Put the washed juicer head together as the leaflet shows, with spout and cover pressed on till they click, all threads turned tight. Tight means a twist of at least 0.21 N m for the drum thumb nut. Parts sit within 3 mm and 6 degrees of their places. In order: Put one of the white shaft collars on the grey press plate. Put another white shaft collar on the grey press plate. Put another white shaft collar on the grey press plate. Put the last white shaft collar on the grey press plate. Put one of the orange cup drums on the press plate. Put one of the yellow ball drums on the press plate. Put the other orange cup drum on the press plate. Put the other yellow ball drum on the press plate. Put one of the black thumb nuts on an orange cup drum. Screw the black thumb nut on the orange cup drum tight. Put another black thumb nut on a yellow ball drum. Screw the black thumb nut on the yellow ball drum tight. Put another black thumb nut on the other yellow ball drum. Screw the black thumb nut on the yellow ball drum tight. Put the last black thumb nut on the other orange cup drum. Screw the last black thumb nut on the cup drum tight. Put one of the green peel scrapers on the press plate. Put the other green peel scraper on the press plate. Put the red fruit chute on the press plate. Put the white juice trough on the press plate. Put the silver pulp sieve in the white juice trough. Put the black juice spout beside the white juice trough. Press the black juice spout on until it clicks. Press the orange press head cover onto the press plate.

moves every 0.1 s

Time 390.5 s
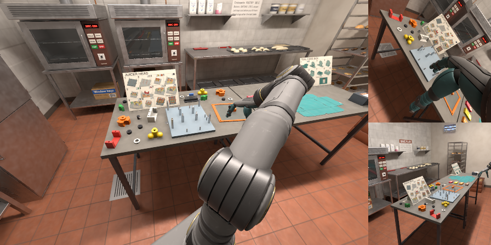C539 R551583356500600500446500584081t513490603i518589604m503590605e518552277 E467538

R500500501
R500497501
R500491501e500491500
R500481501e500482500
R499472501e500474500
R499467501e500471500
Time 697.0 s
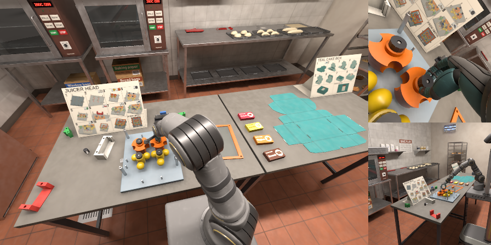C547 R465657366500600499464501593024t512522604i518558605m503557605e506559291 E488547

R499500500501551499500e435529452
R499499500501558499500
R499498501502565498500
R499498501502570498500i499487497
R498498501502573498500
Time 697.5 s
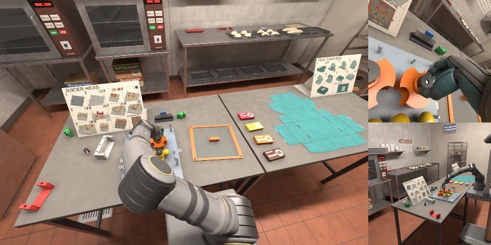C547 R465657367499600499544502590024t513520604i518557605m503556604e483573277 E488547

R499499500501574498500
R499499500501574499500i500490497m500499500
R499499500500574499500
R499499500500574499500
R500499499499560498500t506513497i499490497m501497499
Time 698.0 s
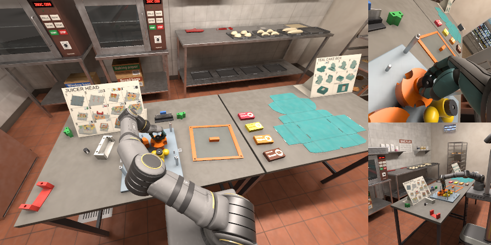C547 R465657367499600501599501511024t511520604i518557605m503557605e475593290 E488547

R500499499499538498500
hold
R500499499
hold
hold
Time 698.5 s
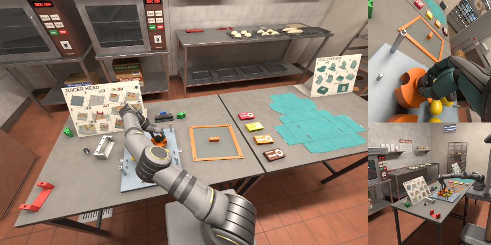C547 R465657366500600500599500488024t512520604i518557605m504557605e478600300 E488547

hold
Rt502506499i500495499m500498500
R501500500t499500500i500501500m500501500
R501500500500500500500t500499500
Rt500498500i500501500m500502500
Rt501498500i500502500m500502500
Rt501497500i500503500m500504500
hold
Ri500503500m500503500
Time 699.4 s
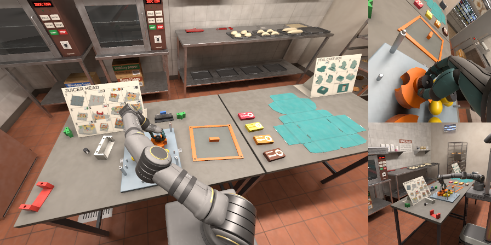C547 R465657366500600500599500487032t512517604i518561606m503562605e478600300 E488547

hold
hold
R501499501500486500500
R500499501500465500500e487482463
R500499500500446500500
R500498499500434500500
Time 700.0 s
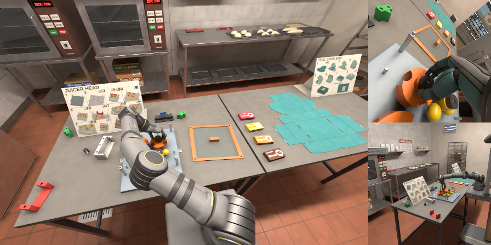C547 R465657367499600500599501515035t513516604i518563606m503563605e475595291 E488547

R501498499500429499500
R502499499500427499500
R501500498500427499500
R501501498500427500500
R501501498500428500500
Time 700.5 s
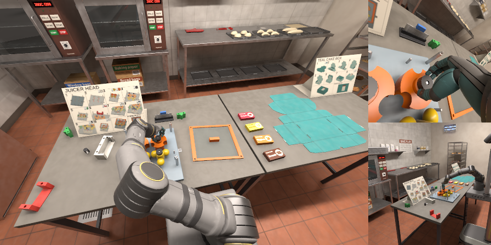C547 R465657367500600499545501590035t513516604i518563606m503563605e480576276 E488547

R501501498500430500500
R500500499501436501500
R499497500502445501500
R498495500502454502500e563479542
R499494501502460502500i500497500e560488540
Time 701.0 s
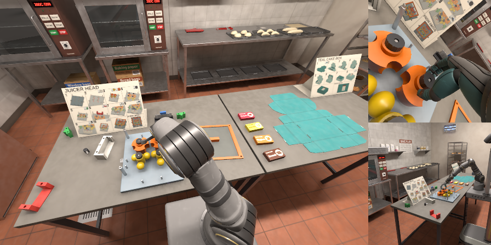C547 R465658365501600498464502593036t513516604i518565606m503564605e504560289 E488547

R500495501501462501500i500497499
R500496501501461501500
R500496501500459501500i500497499e556509538
R500496501500457501500t500502500i500499500
R500497501499450502500t500504500i500501500
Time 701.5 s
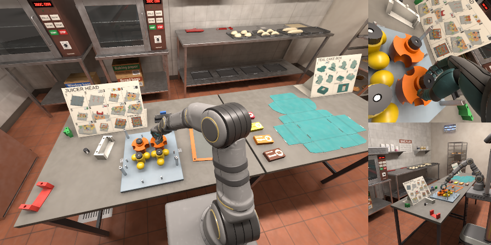C547 R465657366502600500422502562035t513516604i518563605m503563605e525560304 E488547

R500497501499443502500
R501497502500453502500t500504500
R502498502500470502500t500504500
Rt500505499i500496500m500497499
Rt501515496i499489498m500494498
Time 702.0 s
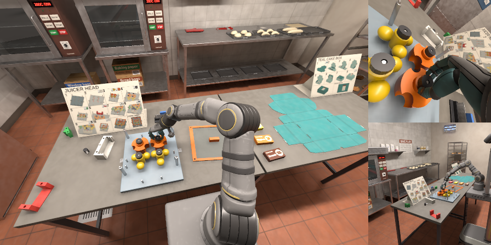C547 R465656366500600500401500513030t513520604i518564605m503563605e535569315 E488547

Rt502525491i499483496m500490497
R500500500500501500500t503528489i499483495m500491497
R499499500500514500500t503528489i500482495m501490498
R499499500500529500500
R499500500500543500500t503528488
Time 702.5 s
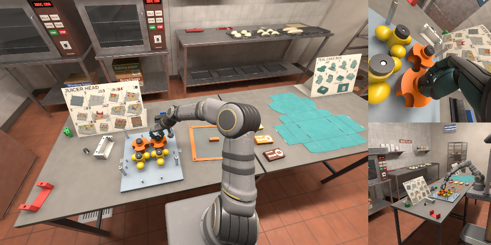C547 R465657366500600500403500523023t512523604i518558605m504558605e534567313 E488547

R499501500500549500500t504529488
R500501500500548500500
R500500501500545500500
R500500501500542500500
R500500501500540500500t507529488m500491497
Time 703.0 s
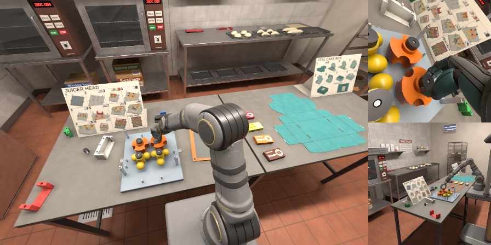C547 R465657366501600499433501575022t510523604i519558605m504559605e518559300 E488547

R500500501501539500500e442502458
R501500502501540500500
R501500502501543500500t511529488
R501500503501546500500
R501499503502547499500
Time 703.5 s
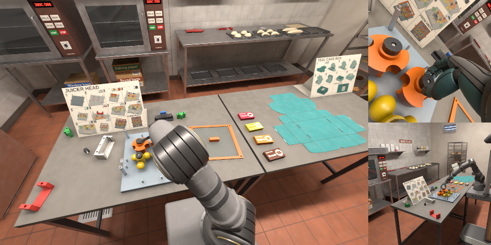C547 R465657366500600498481502598022t508524603i520558605m504559605e496562284 E488547

R501499503502538499500t513529488e452535464
hold
Rt515529487m500490496
R502499502
Rt516529487i497484494
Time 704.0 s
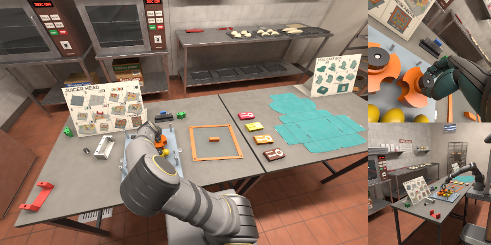C547 R464657366500600500513500599022t507524603i520557605m504559605e485570275 E488547

hold
Rt517530486
hold
Rt515527488i497484495m500491497
R501498502t507513497i498493498m500496499
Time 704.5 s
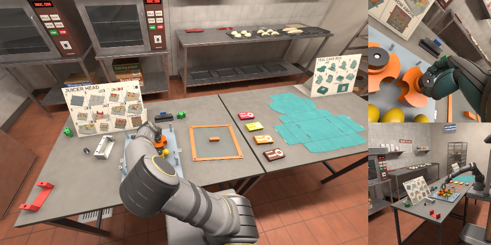C547 R465657366500600500513500599022t509523604i520558605m504559605e485571275 E488547

R501497502t499500500i500499500m500501500
Rt499499500i500501500
Rt500499500i500502500m500502500
R501490501t501499500i500502500m500503500
R501480501m500502500
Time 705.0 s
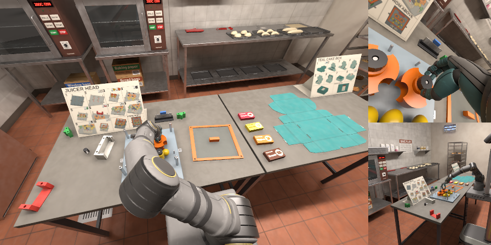C547 R465655366501600500514500599028t507520604i520560605m504562605e485571275 E488547

R504470507t501498499i500502500m500502500
R509467515500498500500t501498499i500501500m500500499
R517473529500495501500t503496500i499501500m499500500
R525484544500492501500t503497501m500500501
R531494556500490500500t503498501i498501501
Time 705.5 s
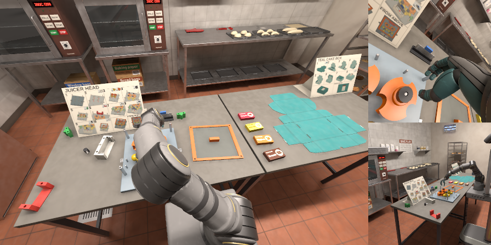C547 R469645375500600500509500600033t510516604i519561605m503562605e490566279 E488547

R534500562500489500500t503499501
R535502564500488500500i499501500
R536504564501488501500
R536509564501488501500
R536515563501488501500
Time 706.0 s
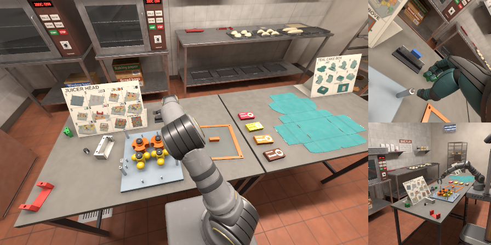C547 R482647400501600500493500600034t513516605i518562605m504562606e500569301 E488547

R535520562501488501500
R534524561500488501500
R533526560500489501500
R532528559500489501500
R527529548501491501500
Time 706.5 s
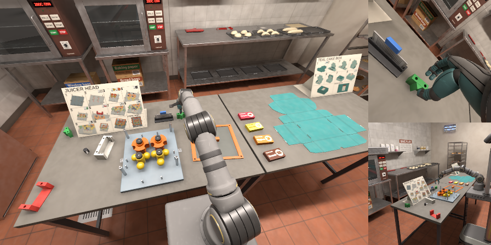C547 R495656423501600499477501597034t513516605i518563605m504562606e513585322 E488547

R520530533
R512524518501496501500
R506515508
hold
hold
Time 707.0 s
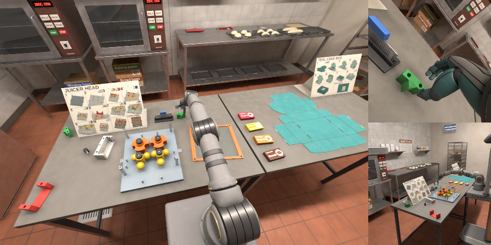C547 R499664430500600500473500596034t513516605i518563605m504562606e519599329 E488547

hold
R500500500
Rt500502500m500498499
R500505500t500505500i500496500m500494499
R500511500t500505500
R500516500t500505500i500496500
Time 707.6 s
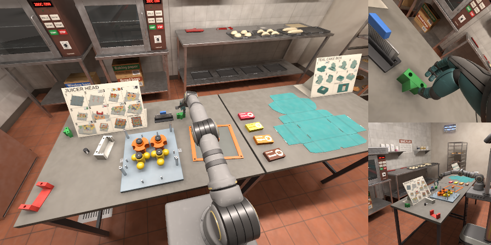C547 R499666430500600500473500596026t513520605i518559605m504557605e519600330 E488547

R500518499t500505500i500496500m500496500
R500515499t500505500i500496500m500496500
Rt500504500i500496500
R501504500t500504500i500496500m500496500
Rt500500499i500496500m500496500
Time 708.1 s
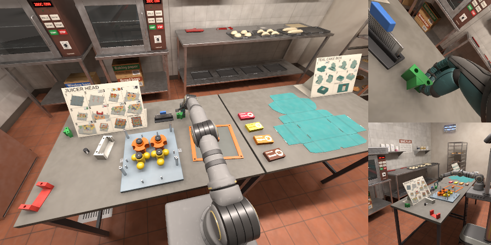C547 R499670430500600500473500596016t513525605i518554605m504553605e519603330 E488547

Ri500496500m500501500
Rt500502499i499500500m499500500
Rt501510498i500497499m500499499
Rt501517496i500493498m500495499
R500494500t502519494i500490496m500494497
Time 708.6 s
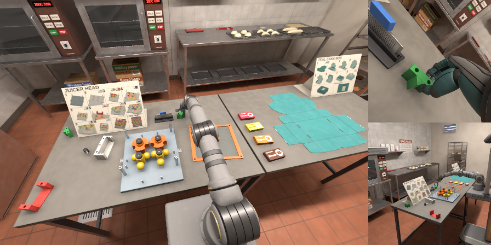C547 R499670430500600500473500596013t513527604i518553605m503553605e519603330 E488547

R500487500t501517494i499489496
R500481500t501516495m500493497
R500478500
R501482500
hold
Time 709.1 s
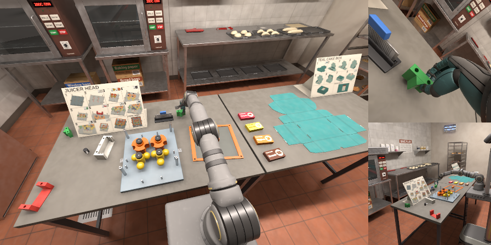C547 R499664430500600500473500596013t513527604i517553605m503552605e519600330 E488547

hold
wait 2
R500499500
hold
R498496499500501500500
R491488495500505500500
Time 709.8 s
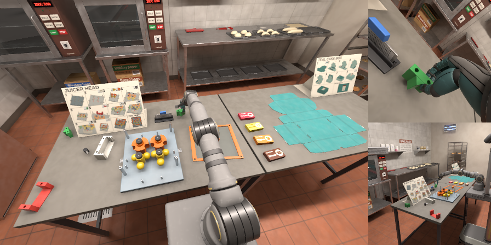C547 R499663430500600500473500596013t513527604i517553605m503552605e519599329 E488547

R482477490500509500500
R470465483500514500500
R461460476500519500500
R454463470500523500500
R452470466500525500500
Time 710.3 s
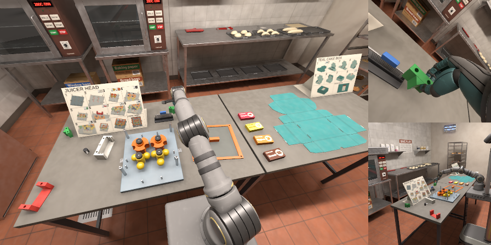C547 R485651422500600500495500600013t513527604i517553605m503552605e507589322 E488547

R452479463500526500500e450491463
R454485460501526501500
R456489456501526501500
R460491452501526501500
R467492448500526500500
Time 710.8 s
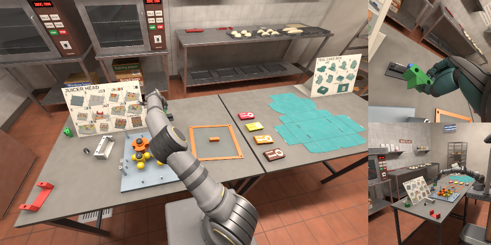C547 R468646405499600501529499596013t513527604i517553605m503552605e490586307 E488547

R474492445500526500500
R483492442500527500500
R492493439500527501500
R502494438500527501500t500516494
R511495439500526501500
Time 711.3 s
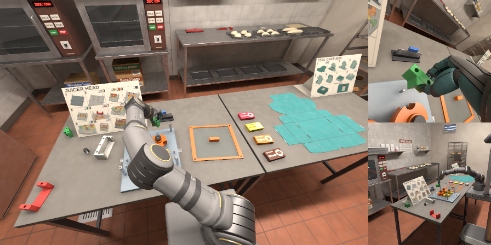C547 R462643382498600502561499579013t513527604i517553605m503552605e481582290 E488547

R520496441499526500500
R526498443499526500500
R532500445499526500500e501488460
R536503448499526500500
R540507450499526501500
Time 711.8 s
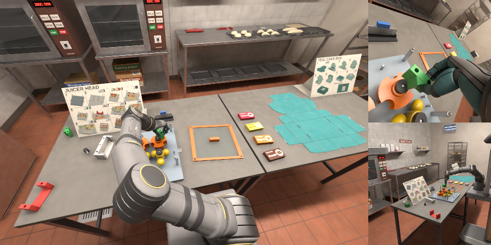C547 R473642361498600503584500554013t512527604i517553605m503552605e480576273 E488547

R542513453499526501500
R543522456499525501500
R540530462499523500500
R529535474499516500500
R518533485499510500500
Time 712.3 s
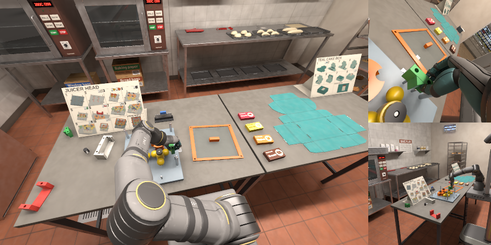C547 R487652346498600503596501527013t512527604i517553605m503552605e481575264 E488547

R509523494
hold
hold
hold
hold
R501501500500501500500
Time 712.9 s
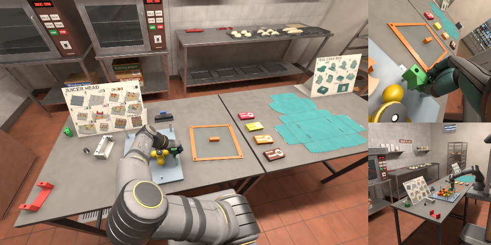C547 R488656345498600503597501524013t512527604i517553605m503552605e480576265 E488547

R501502500500501499500
R501506500
R501509501
R501515501500501500500
R502518501
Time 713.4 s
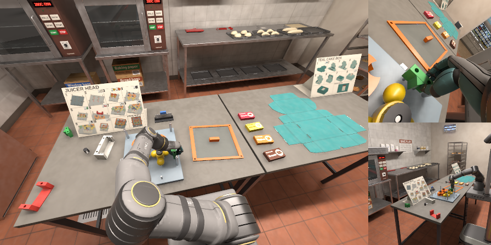C547 R488660345499600503597500523013t512527604i517553605m503552605e478578265 E488547

R501519501
R501517500
R501512500
hold
hold
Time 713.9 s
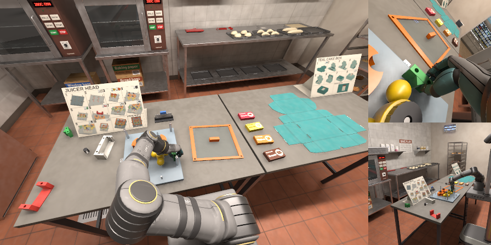C547 R488665345499600503597500523013t512527604i517553605m503552605e477581267 E488547

hold
hold
hold
R501500501
R502501501
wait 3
R501500501t500508498i500494498m500497499
R501499501t500501500i500501500m500500501
Rt500499500m500501500
R501497501t500499500i500502500m500502500
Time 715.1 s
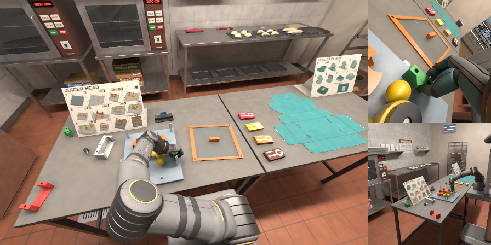C547 R488665345499600503597501523015t512525605i517554605m503553605e477581267 E488547

R501487501t500498500i500502500m500502500
R500475503500499500500t500501500i500499500m500500499
R494463510500494500500t500495500i500505500m500505500
R487458518500489500500t500492500i500507500m500508500
R476464524499483500500
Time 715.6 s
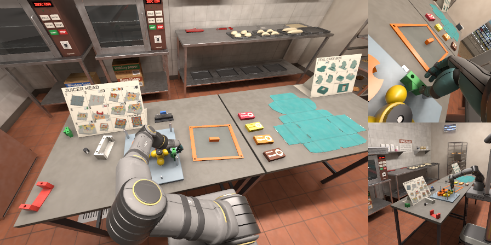C547 R487656347499600503596501527024t512521605i517558605m503558605e479577266 E488547

R467475527500479499500i500504500m501504500
R459486524500476499500t501498500
R454493518500475499500
R451497510500474499500i500501500
R450498504500474500500
